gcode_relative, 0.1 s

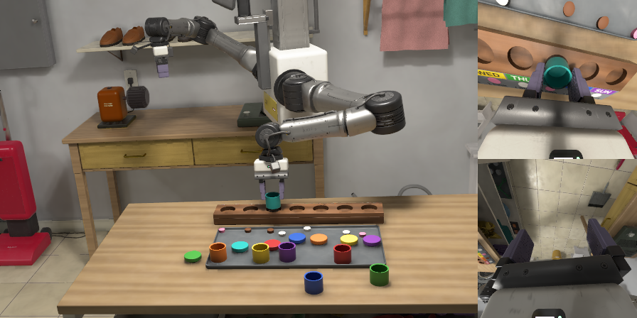R 453 -251 330, 0 0 -100, 0 -100 0, 94. L 212 517 79, 6 20 -98, 96 -29 0, 42. Base. Camera 546 2113 763, -14 -93 -33, -98 18 -8

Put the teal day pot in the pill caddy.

T2 G91 G1 X-0.1 Y-0.2 Z-3.1 A0.0 B0.0 C0.0 S36.0
